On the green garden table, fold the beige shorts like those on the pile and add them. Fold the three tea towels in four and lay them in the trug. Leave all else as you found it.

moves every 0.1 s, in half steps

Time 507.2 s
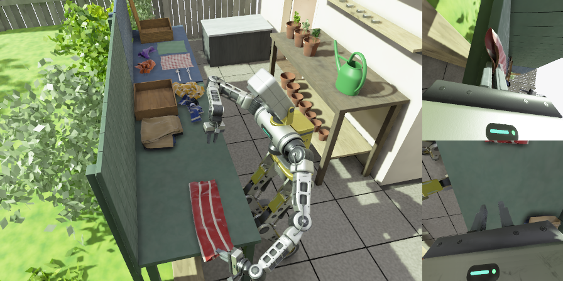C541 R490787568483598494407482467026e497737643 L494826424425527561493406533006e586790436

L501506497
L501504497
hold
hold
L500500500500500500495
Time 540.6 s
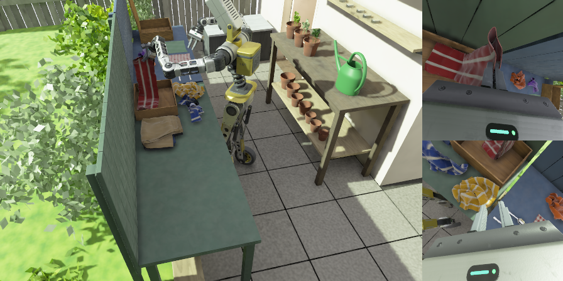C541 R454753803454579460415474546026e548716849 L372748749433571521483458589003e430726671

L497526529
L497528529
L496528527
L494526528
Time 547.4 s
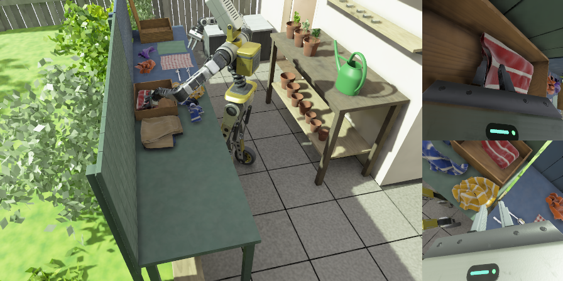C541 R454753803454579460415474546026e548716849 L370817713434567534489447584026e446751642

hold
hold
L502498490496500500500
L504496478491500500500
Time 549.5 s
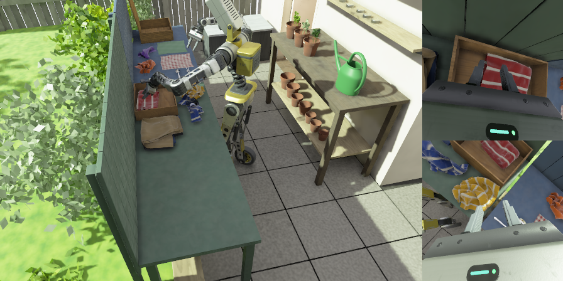C541 R455754802454579460416475547045e548716849 L372792701436576513489474596035e445736635

R514518488487514493500 L509484500499510503500
R520524485483520489500 L514476502499514503500
R523528484480524488500 L517474502499516503500
R522530482480526488500 L517474502497516504500
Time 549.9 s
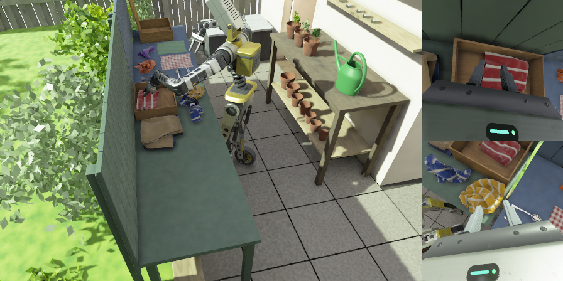C541 R459759799453577457423489563045e551718850 L375787702436575519500475597035e447733631

R522530482480526488500 L520474503497516504500
R522530482478526489500 L520476503498516501500
R523532484478526489500 L520478503498516501500
R521532485479524486500 L521478505499516503500
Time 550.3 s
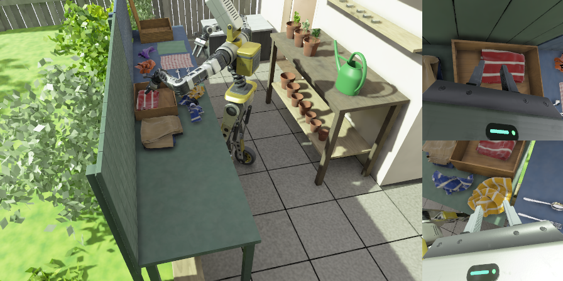C541 R464766795451574454437506577045e556721850 L379782702438574526512477596035e449730627

R520532483479524486500 L521478505499516503500
R520532483478526489500 L522478507499516503500
R521532485478526489500 L522480507497516504500
R521532485480524488500 L522482507497516504500
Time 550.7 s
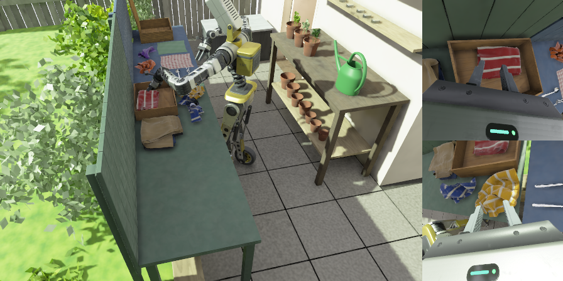C541 R468773792449572452454524585045e560723850 L384777704439573532524478595035e452728624

R519534484480524488500 L522484507499516503500
R519534484480526488500e513502500 L524484508499516503500
R520532485480526488515 L524486508497518504510
R520532485480524488500 L525486510496520502500
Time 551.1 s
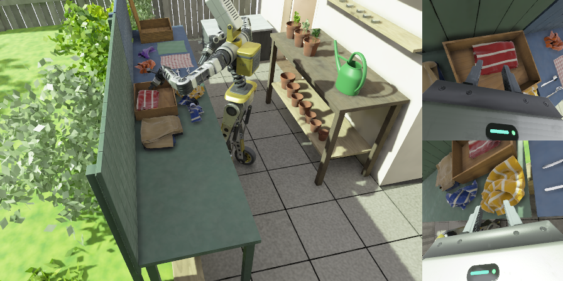C541 R473780789447569451473541587060e563725849 L389774706442572539537480591045e455726621

R520536485477526487500 L525488510499520503500
R518534486478526489500 L526488511497522504500
R518534486480526488500 L527488513497524504500
R518536486480526488500 L527488513497524504500
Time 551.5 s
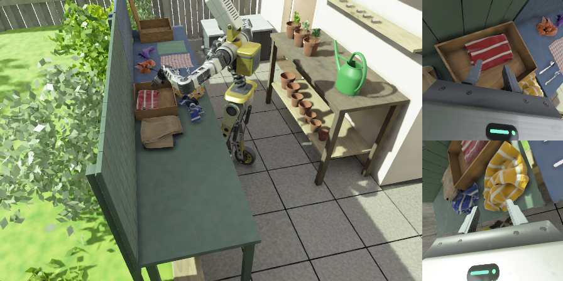C541 R476788786443567451494556583060e565728849 L395771708448571547552483584045e457724619

R518536486479526486500 L529490512497524504500
R519536488479524486500 L531488511497526504500
R516536487478524489500 L531488511497526504500
R516538487478526489500 L531490513498524505500
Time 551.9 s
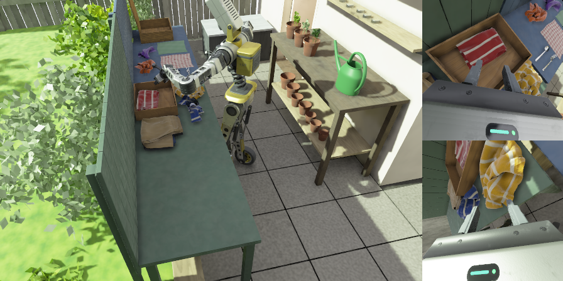C541 R480796783440564452514568572060e567732848 L401768711455571555567486573045e459722617

R516538487480526488500 L532492515497524504500
R517538489480526488500 L532494515497524504500
R517538489479526486500 L533494517497524504500
R517538489477526487500 L535494516497524504500
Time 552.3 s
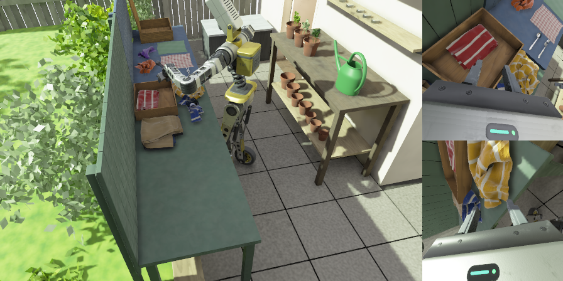C541 R484804780438563454534575556060e570739846 L409767714463571561580490560045e461722616

R515538490478526489500 L535494516497524504500
R515540490480526488500 L537496515497526504500
R513536491483524489500 L531496513497522504500
R510528493486518491500 L523498510499516503500
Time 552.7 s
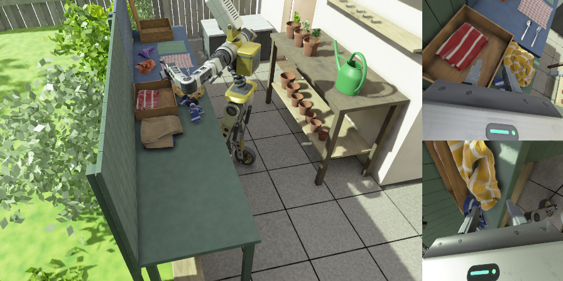C541 R487812778435562456549578538060e575747842 L416766717472571565589494545045e461721616

R507518496490512494500 L515498508500510500500
L508500503500504500500
hold
L500502500500500500500
hold
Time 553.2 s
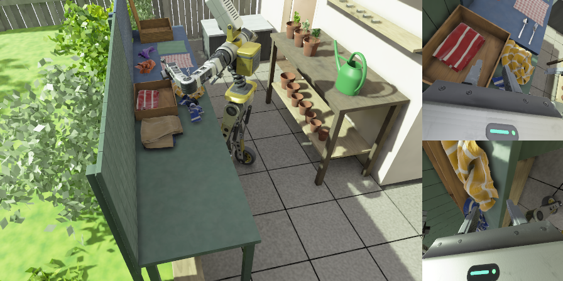C541 R487813778434562457552579533060e576749841 L417766718474571566590494542045e461721616

R499502498500500500518
R496506497
R494510496500502500500
R494510496
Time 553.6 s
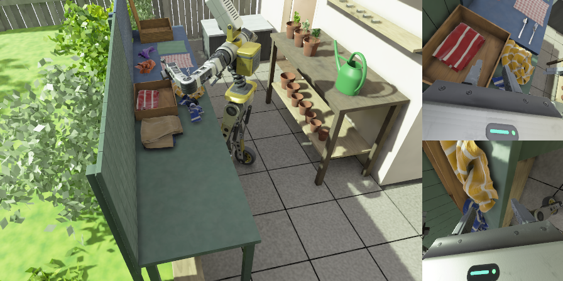C541 R487815777434562457552579533078e576751840 L417766718474571566590494542045e461721616

R495510496500502500500
R495510496500504500500
R495510496
R495508496500502500500
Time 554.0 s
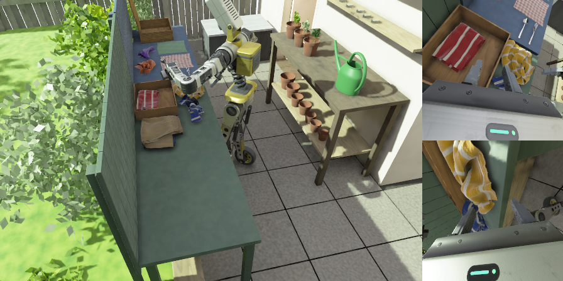C541 R486817776433562459553579532078e575754839 L417766718474571566590494542045e461721616

R495508498
R495510498500502500500
R494510496500504500500
R494510496
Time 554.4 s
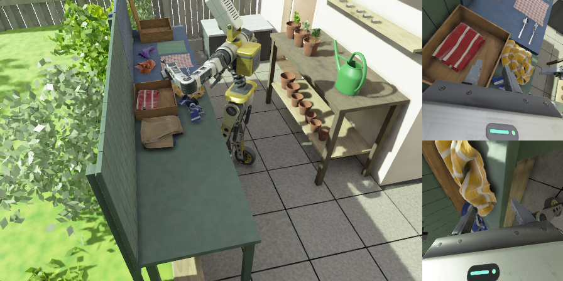C541 R484819775432562460553579531078e575756837 L417766718474571566590494542045e461721616

R496510497
R495510498501502502500
R494510496
R494510496500502500500
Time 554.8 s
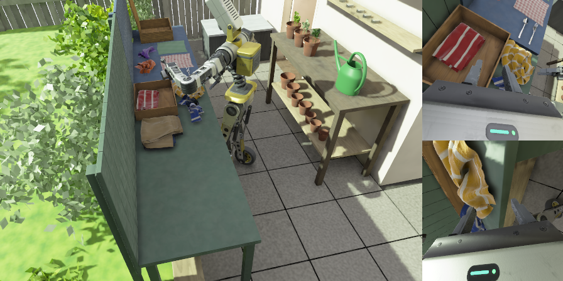C541 R483821775431561461553579531078e575759835 L417766718474571566590494542045e461721616

R496510497500502500500
R496510497500502500500
R494508496
R492508497500502500500e490506498
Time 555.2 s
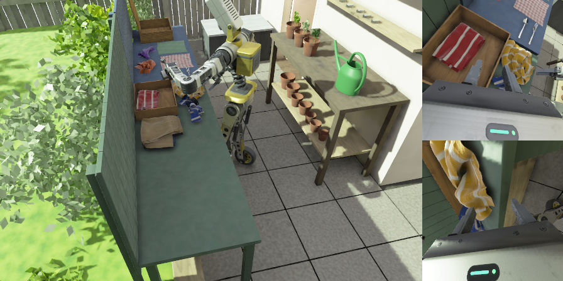C541 R482823774431561462554579530078e574761834 L417766718474571566590494542045e461721616

R494508496
R495510498
R495510498
R494508496500502500500
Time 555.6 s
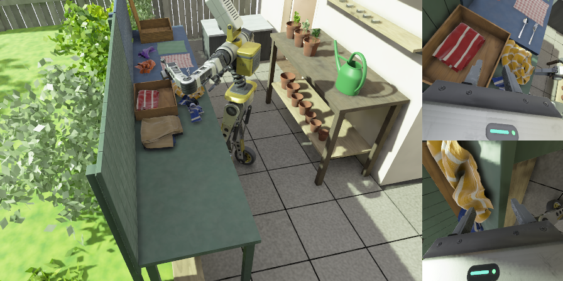C541 R481825774431561462554579530078e573763833 L417766718474571566590494542045e461721616

R494508496
R494510496
R495510498
R494508496
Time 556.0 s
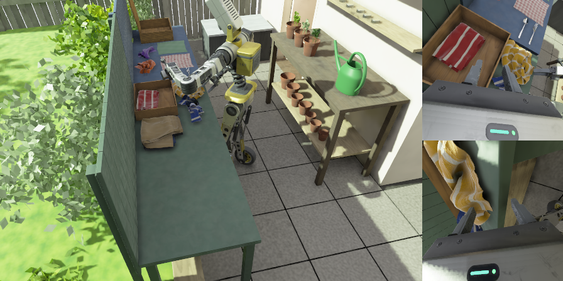C541 R479827773430561463554579529078e572765832 L417766718474571566590494542045e461721616

R494508496
R495510498
R497512499
R499512498
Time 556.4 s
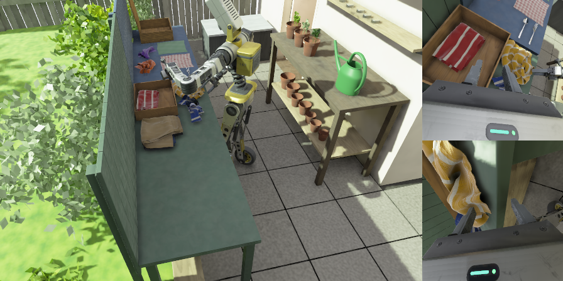C541 R478829773430561463554579529078e571766831 L417766718474571566590494542045e461721616

R500512500
R498510501
R497510499
R499512498
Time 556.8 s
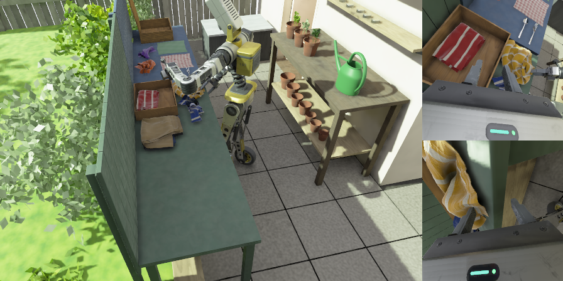C541 R478832772430561463554579529078e570768830 L417766718474571566590494542045e461721616

R500512500
R500510500
R500510500
R500508500
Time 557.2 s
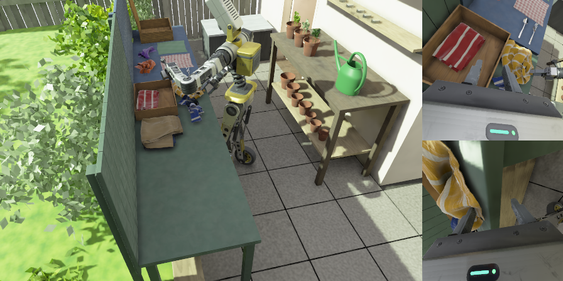C541 R478834772430561463554579529078e570769829 L417766718474571566590494542045e461721616

hold
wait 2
R500502500
hold
hold
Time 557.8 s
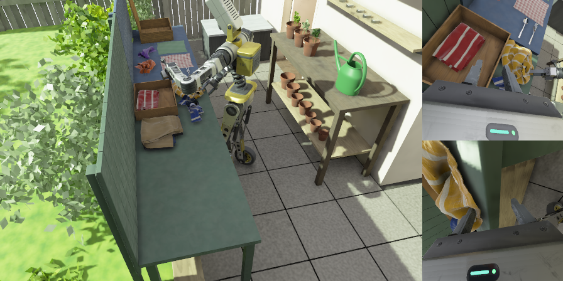C541 R478835772430561463554579529078e570769829 L417766718474571566590494542045e461721616

R500502500
hold
R500502500
R501502502
hold
R504504503
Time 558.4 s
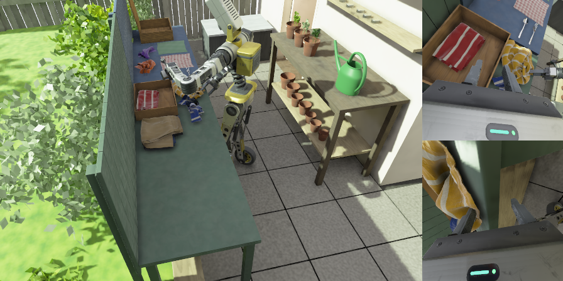C541 R478835773430561463554579529078e570769829 L417766718474571566590494542045e461721616

R508502503
R512502505
R513502507
R514502509
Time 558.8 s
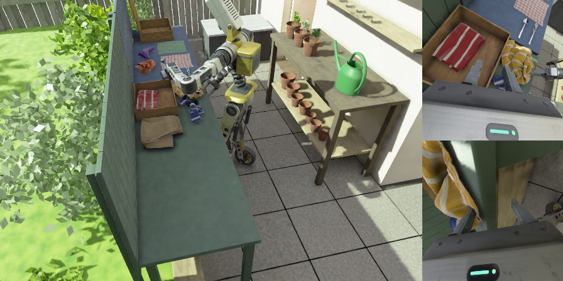C541 R480835773430561463554579529079e572768829 L417766718474571566590494542045e461721616

R516504510
R518506509
R516508510
R515508508
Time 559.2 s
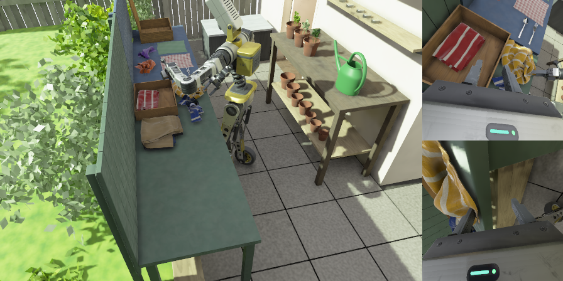C541 R483835775430561462553580529079e575767829 L417766718474571566590494542045e461721616

R515506508
hold
hold
hold
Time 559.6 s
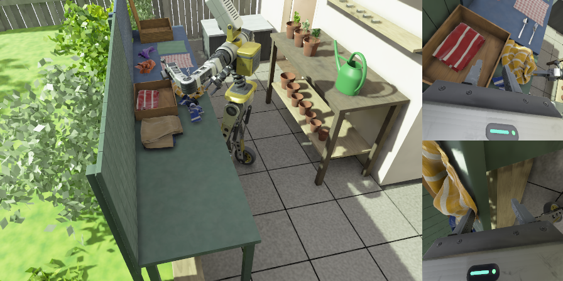C541 R485835776430560462553580529079e577766830 L417766718474571566590494542045e461721616

R507506505
R513506507
R513506507
R513506507
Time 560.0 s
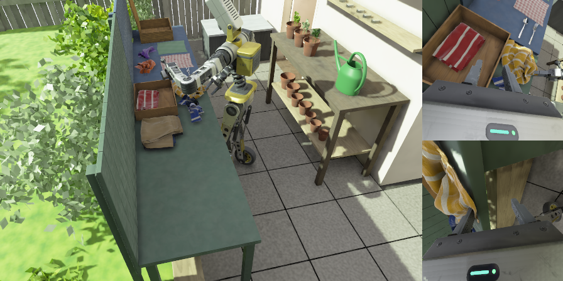C541 R487835777430560462553580529079e578765830 L417766718474571566590494542045e461721616

R512506505
R509506504503500496483
R501500502
R495494498501500497467
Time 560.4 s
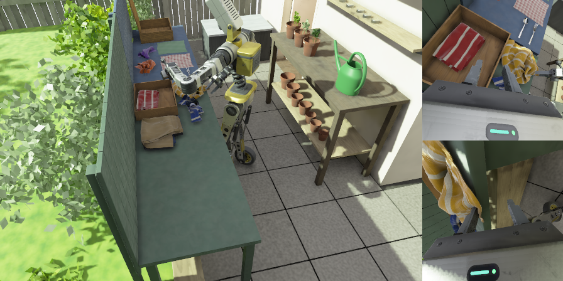C541 R486833777429559462552581529050e579764830 L417766718474571566590494542045e461721616

R497500499
R498506501504500494484
R495500498
R497506499503502492487
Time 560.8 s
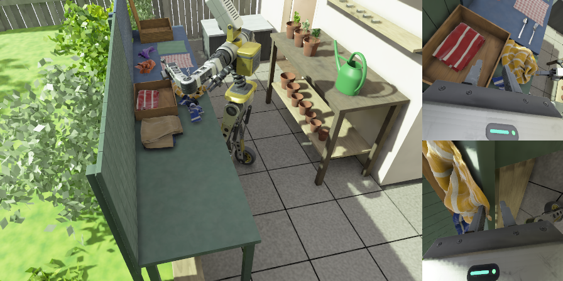C541 R485830776429559462551581529022e578764831 L417766718474571566590494542045e461721616

R495502498
R497506499
R497506499
hold
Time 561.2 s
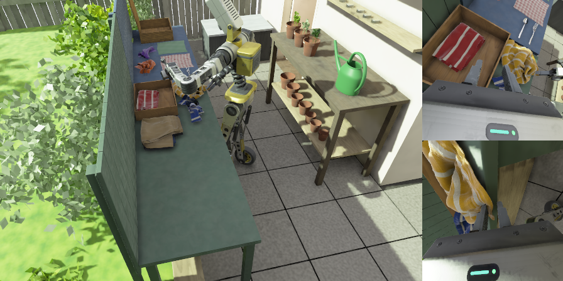C541 R484830776430561463553579529021e577764832 L417766718474571566590494542045e461721616

hold
R501506502
R504506503501500497493
R504504503
R505504504501500497483
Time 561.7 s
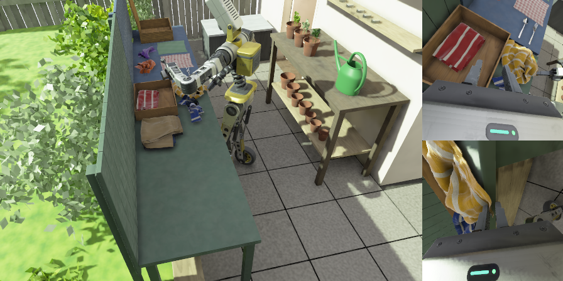C541 R485830776431562463554579529002e577763832 L417766718474571566590494542045e461721616

R496494500
R494490496
R494494496
R496498497
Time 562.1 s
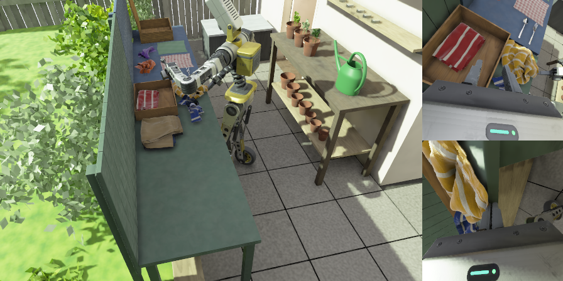C541 R484829776431562463554579530002e576763832 L417766718474571566590494542045e461721616

L500500500
R498498501
R504488503
R509476504
R509468504
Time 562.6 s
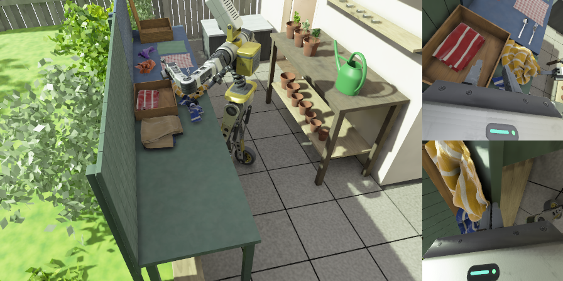C541 R486825776431562463554579530002e577761833 L417766718474571566590494542045e461721616

R509466504
R504476503
hold
hold
hold
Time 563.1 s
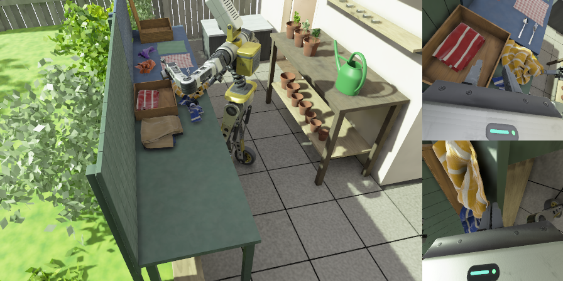C541 R486821777431562463554579530002e578758835 L417766718474571566590494542045e461721616

hold
R496488497502500499500
R489474497503502496500
R483458498505502493500
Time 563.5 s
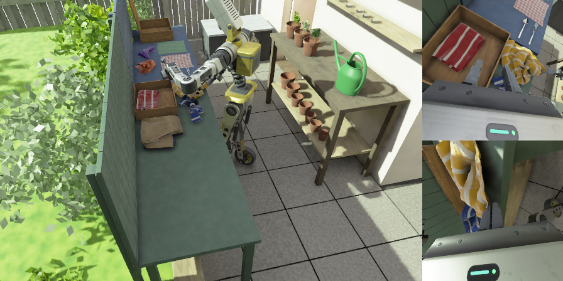C541 R485817776432563464556577530002e578757836 L417766718474571566590494542045e461721616

R478446496505502493500e467486519
R475442495506502490500e463488519
R476442497506500490500
R478440496506500490500
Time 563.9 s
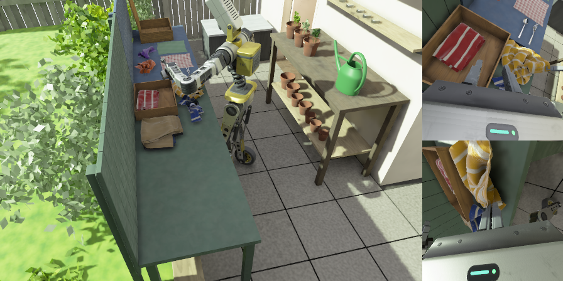C541 R480805776436570468561572533002e570755839 L417766718474571566590494543045e461721616

R479440495505502493500
R479440495505502493500
R478440496507502492500
R476440497505500493500
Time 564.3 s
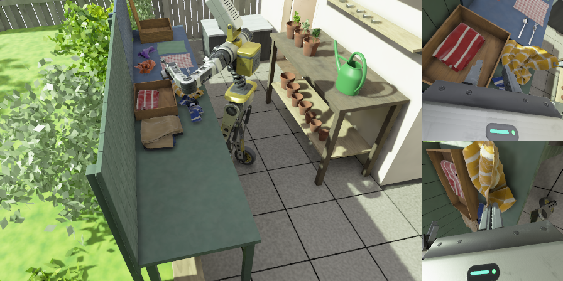C541 R475792775440574472566567536002e561755841 L417766718474571566590494543045e461721616

R477440498504500494500
R477440498505500493500
R477440498505500493500e437482505
R477440498504500494500e439476504
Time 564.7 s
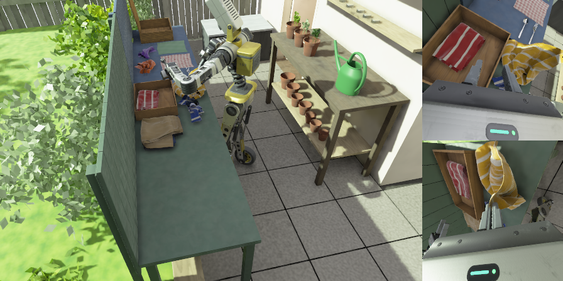C541 R470779774443578474569562538002e549752842 L417766718474571566590494543045e461721616

R477440498504502494500
R477440498504502494500
R478438500505500493500
R480438501505500493500
